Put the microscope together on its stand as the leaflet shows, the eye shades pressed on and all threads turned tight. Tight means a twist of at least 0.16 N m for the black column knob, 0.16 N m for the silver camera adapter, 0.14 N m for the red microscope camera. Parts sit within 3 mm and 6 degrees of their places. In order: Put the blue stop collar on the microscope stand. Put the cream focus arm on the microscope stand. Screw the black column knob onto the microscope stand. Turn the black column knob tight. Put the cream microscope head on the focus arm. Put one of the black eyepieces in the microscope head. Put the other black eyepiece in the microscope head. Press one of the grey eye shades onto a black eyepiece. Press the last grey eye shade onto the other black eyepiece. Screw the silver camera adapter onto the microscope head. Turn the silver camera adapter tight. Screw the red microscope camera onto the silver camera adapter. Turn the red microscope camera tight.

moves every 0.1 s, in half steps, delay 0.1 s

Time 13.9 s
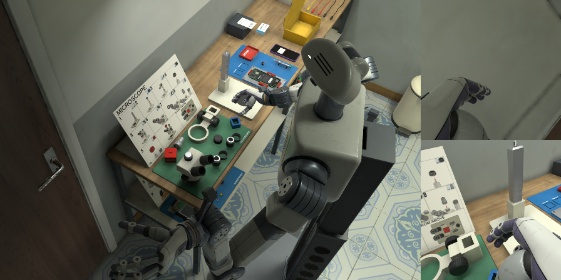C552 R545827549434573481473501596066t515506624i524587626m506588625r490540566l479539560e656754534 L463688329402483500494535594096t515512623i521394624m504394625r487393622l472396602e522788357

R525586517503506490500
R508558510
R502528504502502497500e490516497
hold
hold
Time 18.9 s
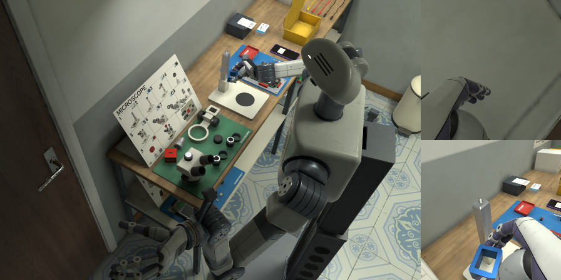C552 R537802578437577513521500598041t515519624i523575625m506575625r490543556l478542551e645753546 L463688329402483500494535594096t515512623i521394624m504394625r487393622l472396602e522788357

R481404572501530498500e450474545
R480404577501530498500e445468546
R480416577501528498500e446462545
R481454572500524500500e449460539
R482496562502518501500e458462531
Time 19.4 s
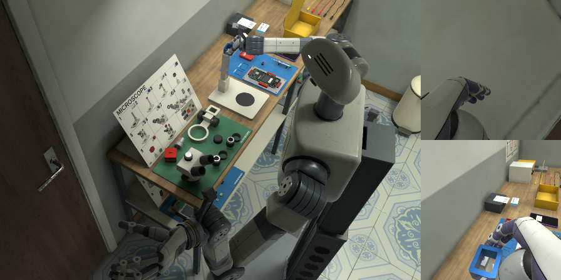C552 R533781595442577527542500591041t515519624i523575625m506575625r490543556l478542551e632746557 L463688329402483500494535594096t515512623i521394624m504394625r487393622l472396602e522788357

R490534541502514501500
R498548520502510501500
R502538504
hold
hold
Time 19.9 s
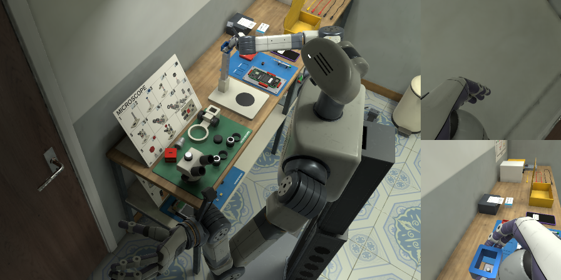C552 R530786604445577534552500585041t515519624i523575625m506575625r490543556l478542551e625741561 L462688329402483500494535594096t515512623i521394624m504394625r487393622l472396602e522788357

hold
R500500500
hold
R497504501498500499500
R498508499
R498512499e498494503
R500514500
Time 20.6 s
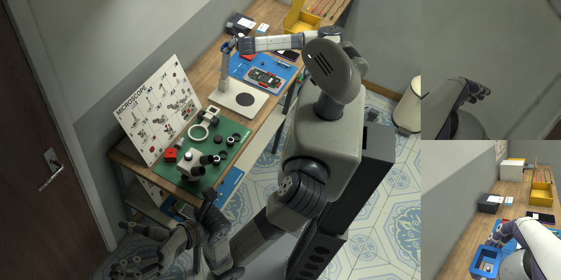C552 R530787604446577533552500585041t515519624i523575625m506575625r490543556l478542551e625741562 L463688329402483500494535594096t515512623i521394624m504394625r487393622l472396602e522788357

R500516500
R500516500
R500518500
R500524500
R500532500
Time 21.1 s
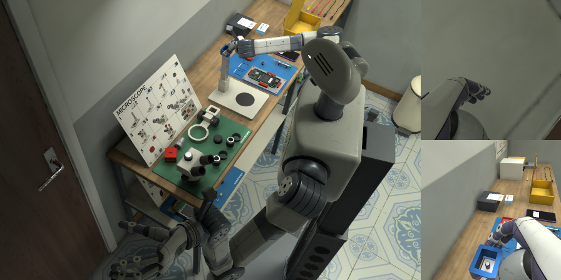C552 R530791604446577533552500586041t515519624i523575625m506575625r490543556l478542551e624742562 L463688329402483500494535594096t515512623i521394624m504394625r487393622l472396602e522788357

R501546498e496520495
R501562498e494534490
R500576500e495546485
R500586500e492558479
R500590500e492560474
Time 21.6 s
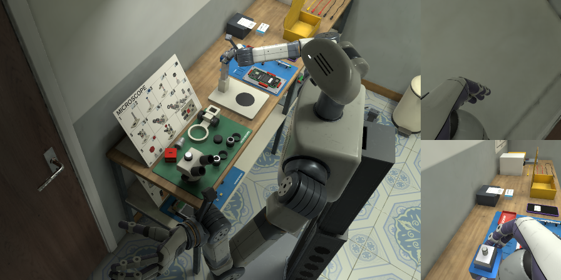C552 R530804604446577533552500585041t515519624i523575625m506575625r490543556l478542551e623748560 L463688329402483500494535594096t515512623i521394624m504394625r487393622l472396602e522788357

R501590498e490560473
R501582498e490554473
R501572498e490544478
R501554498
R501540498
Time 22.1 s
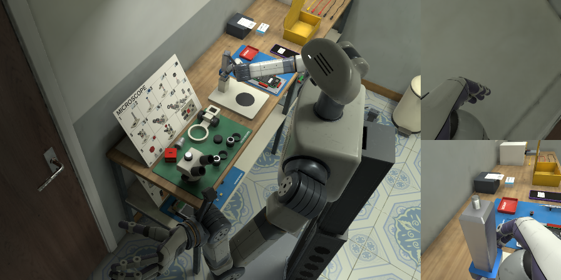C552 R530824604446577533552500586041t515519624i523575625m506575625r490543556l478542551e621762554 L463688329402483500494535594096t515512623i521394624m504394625r487393622l472396602e522788357

R503524499
hold
R500502500
hold
hold
Rt502524494i499487498m500488497
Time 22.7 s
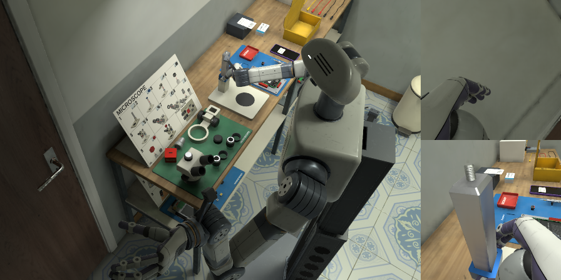C552 R530830603446577533552500586042t515518624i523575626m506575625r490543556l478542551e620765552 L463688329402483500494535594096t515512623i521394624m504394625r487393622l472396602e522788357

Rt500508499i500496500m500496500
Rt500499500i500501500m500501500
R503498499t500497500i500503500m500503500
R515480490t500495500i500505500m500505500
R529460478t500483499i500517499m500517499r500498504l501498503e540480498
R532450454501500503500t500474499i500526499m500526500r500499504l501497504e551486488
R524458428t500479500i500521500m500521500r500498507l500499504e549514468
R507476406502500504500i500510500r500500504l501498503e529536459
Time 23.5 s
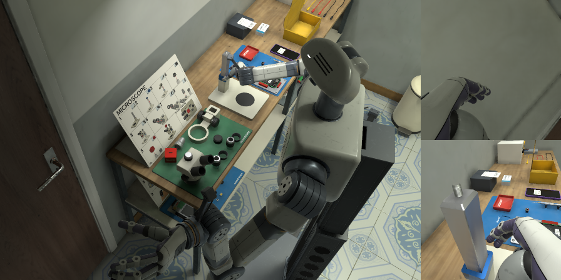C552 R535824599445577533552500585075t515502624i524592626m506592625r490541559l479540553e626763551 L462688329402483500494535594096t515512623i521394624m504394625r487393622l472396602e522788357

R490498394502500504500t500498500r500500504l501498503e509552457
R477514393504500505500r500500502l501499503e490556457
R471520392504500505500r500500502l500500502e480560456
R470524394504500505500r500500502e473562451
R469528396502500504500l500500501e471562448
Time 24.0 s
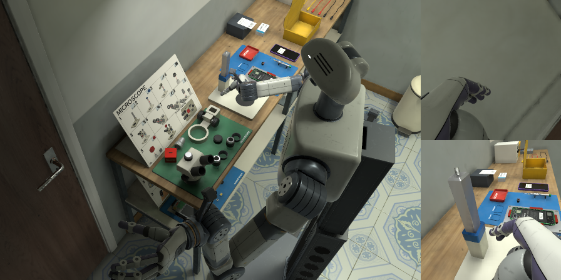C552 R533823575443574535552500585096t515491624i524602625m506603625r490541564l479539558e628774541 L462688329402483500494535594096t515512623i521394624m504394625r487393622l472396602e522788357

R467534399501500505500r500499501l500500501e465562445
R462538408501500505500e464556444
R461548433502500504500e461548452
R463552460e462536461
R478540482e476520479
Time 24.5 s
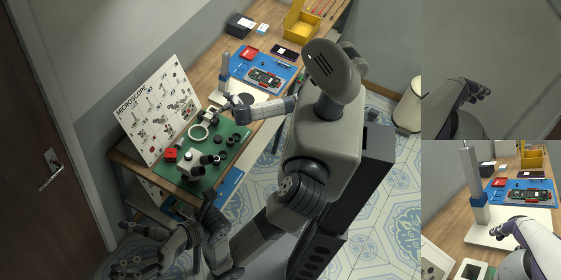C552 R525831552440571537552500585096t515491624i524602625m506603625r490540566l479539559e620788529 L463688328402483500494535594096t515512623i521394624m504394625r487393622l472396602e522788357

hold
R498502499
hold
hold
R491514507
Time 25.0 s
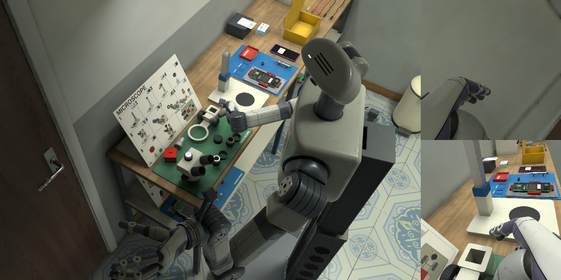C552 R522836550440571537552500585096t515491624i524602625m506603625r490540566l479539559e616790526 L463688329402483500494535594096t515512623i521394624m504394625r487393622l472396602e522788357

R484528511
R480538514499500502500
R481536512e482514483
R485530510e488516477
R489520507502500501500e491514476
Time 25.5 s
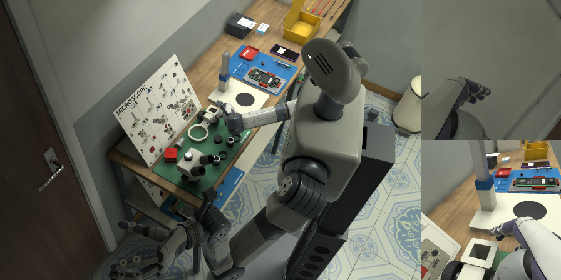C552 R519841552440571537552500585096t515491624i524602625m506603625r490540566l479539559e613792524 L462688329402483500494535594096t515512623i521394624m504394625r487393622l472396602e522788357

R494512503
hold
hold
hold
Rt500506500i500497500m500495500
hold
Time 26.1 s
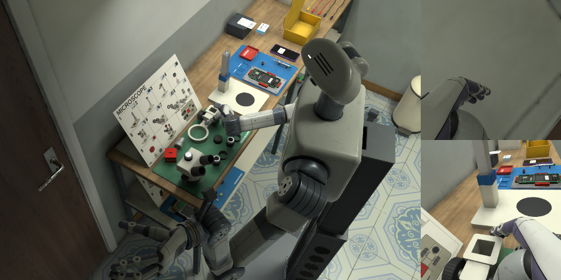C552 R517845553439570537552500585096t515491624i524602625m506603625r490540566l479539559e612794521 L463688329402483500494535594096t515512623i521394624m504394625r487393622l472396602e522788357

Rt500505500i500497500
Rt500505500i500496500m500495500
Rt500506500i500496500m500495500
Ri500496500m500495500
Rt500505500i500497500m500495500
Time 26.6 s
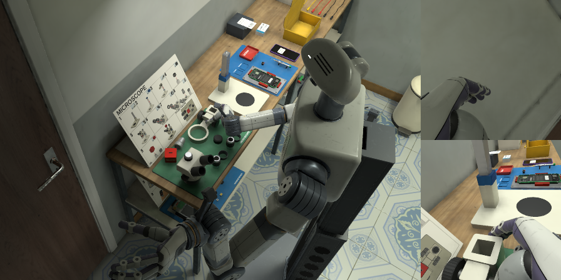C552 R517845553439570537552500585081t515500624i523596626m506595625r490540566l479539559e612794521 L463688329402483500494535594096t515512623i521394624m504394625r487393622l472396602e522788357

Rt500506500i500497500m500495500
Ri500497500m500500499
Rt499500500i500497500m500501500
Rt500509500m500495500
Rt501528498i499488501m500485499r500500498l500501498
Rt503545491i499479500m499478497r500500497l501500497
Rt504549488i499476499m499476495l501501497
Rt504549487i499475498m499475495r500500497l501501497
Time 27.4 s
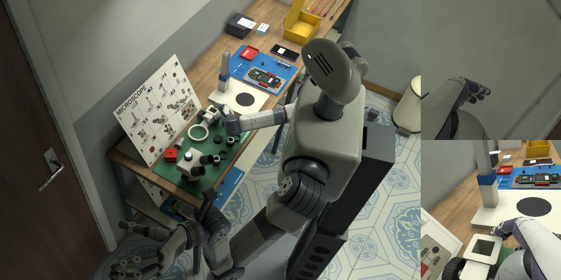C552 R517845553439570537552500585071t515506624i523592626m506592625r490540564l478539558e612794521 L463688329402483500494535594096t515512623i521394624m504394625r487393622l472396602e522788357

Rm500474495r500500497
Rl500500498
Rr500500497l500500498
hold
R501494503r500501497l500501498
R501474503500498500500
R501448503500494500500
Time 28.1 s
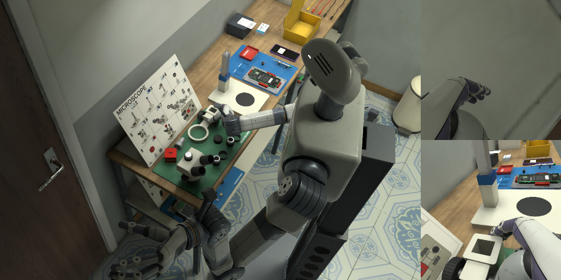C552 R517845553439571537552500585070t515507624i524591626m507591625r490540559l479540553e612794521 L462688329402483500494535594096t515512623i521394624m504394625r487393622l472396602e522788357

R501420505500482500500r499501499l500501499
R507398509500472500500e545452561
R507392511500464500500t509549487r500501499l500501499e553434580
R508394514499460502500e552420584
R504402516499458502500t510549487r500501499e551408583
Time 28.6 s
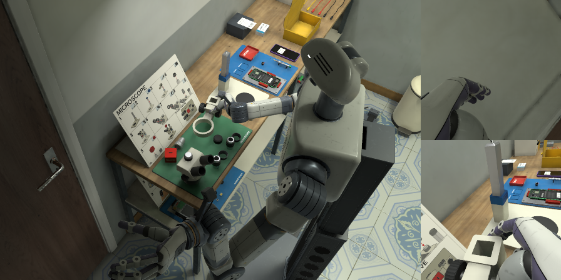C552 R517827554435571527538500593070t511507624i524591626m507592625r490542557l478542551e620786531 L462688329402483500494535594096t515512623i521394624m504394625r487393622l472396602e522788357

R504406516499458502500e546392583
R506410517501458503500e542376583
R508416521499458502500e538360578
R510420527500458500500t509549487i497476499m498474495e537358564
R508424530498458499500e545382534
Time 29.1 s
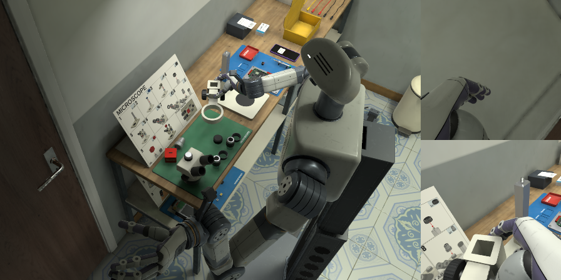C552 R518805558429571502503500600070t513506624i524591626m507591625r490542556l478542551e631759551 L462688329402483500494535594096t515512623i521394624m504394625r487393622l472396602e522788357

R509430536497458501500e556424500
R513432545499458502500e560450482
R519434555501458503500e550452483
R520440561501460503500e533448492
R518450560501464503500e521458496
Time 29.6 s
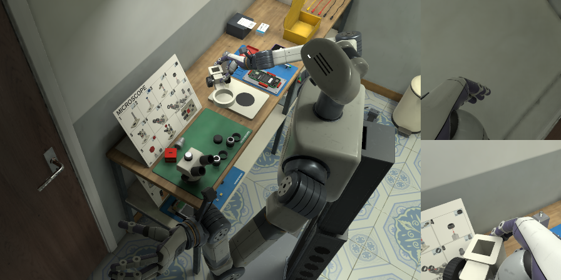C552 R521790566434572476467501595070t516506625i522591626m505591625r490542556l478542551e642739554 L462688329402483500494535594096t515512623i521394624m504394625r487393622l472396602e522788357

R515458553501470503500e509482496
R513466549499474502500e504496498
R514470550499474502500e496500502
R515472553499472502500e491512504
R517472557499470502500t505549487m501475496e486538501
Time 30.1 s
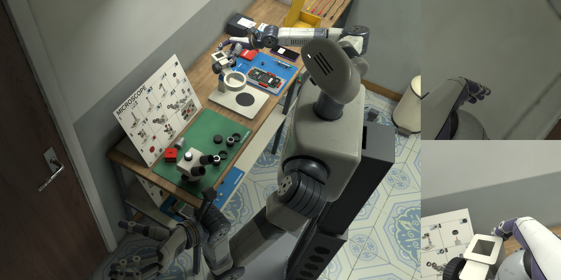C552 R525781579442571460444500583070t516506625i522591626m505591625r490542556l478542551e645733553 L462688329402483500494535594096t515512623i521394624m504394625r487393622l472396602e522788357

R522472569497466501500e465556507
R525474580498460499500e448540521
R526480585500460500500
R524488581499466502500
R520510561499474502500
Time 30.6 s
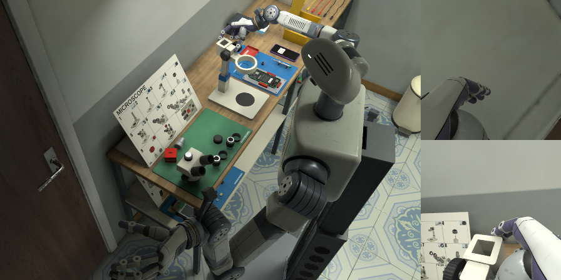C552 R531776596456571445423501563070t515506625i522591626m506591625r490542556l478542551e636741557 L463688329402483500494535594096t515512623i521394624m504394625r487393622l472396602e522788357

R514524539500482500500
R509522517
hold
R501498498
hold
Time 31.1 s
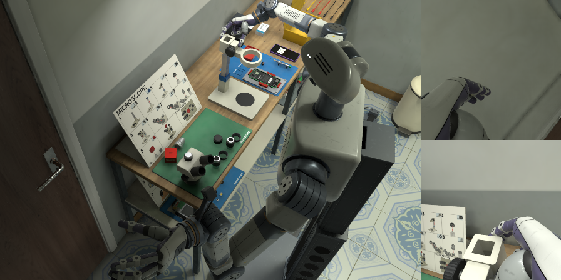C552 R534780605463570439415500552070t515506624i522591626m506591625r490542556l478542551e627739562 L462688329402483500494535594096t515512623i521394624m504394625r487393622l472396602e522788357

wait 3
R501496498
hold
hold
R501496498496500500500
R503498499493498500500
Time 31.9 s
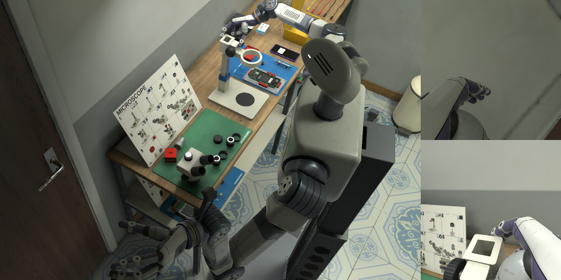C552 R534780605463570440415500552070t515506624i522591626m506591625r490542556l478542551e627739562 L462688329402483500494535594096t515512623i521394624m504394625r487393622l472396602e522788357

R503500499492498502500
R503500499492498502500
R501504498e494496503
R501508498e497494501
R501512498e497500501
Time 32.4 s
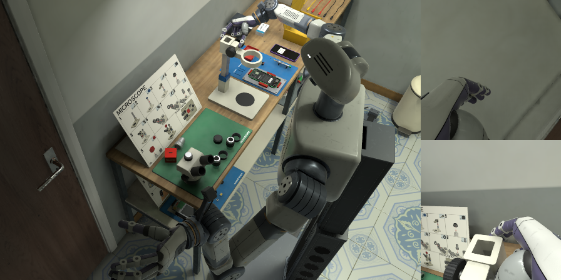C552 R534781605463567435414501551070t515506624i522591626m506591625r490542556l478542551e625739562 L462688329402483500494535594096t515512623i521394624m504394625r487393622l472396602e522788357

R501514498e498504499
R501514498e498502499
R501514498
R500514500
R500522500
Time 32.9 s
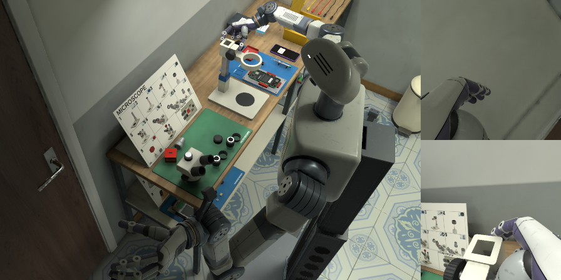C552 R534785604463567435414501551070t515506624i522591626m506591625r490542556l478542551e625740562 L462688329402483500494535594096t515512623i521394624m504394625r487393622l472396602e521788357

R502534501
R503548499
R503562499
R501572498
R501576498
